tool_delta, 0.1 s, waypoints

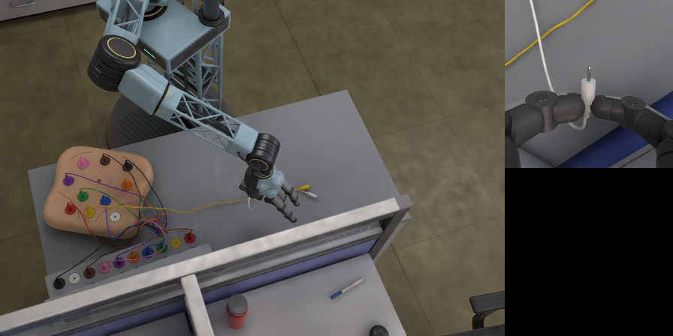R 141 1687 804, 9 100 -4, 92 -10 -39, 4, tips 0 -16 157, 30 98 175, 0 12 160, -30 109 170. Base. Camera 1811, 5 88 48, 100 -6 0

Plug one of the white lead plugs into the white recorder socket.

R428401451501507421496t500509495i500500500m500485491r500500500 B500500500
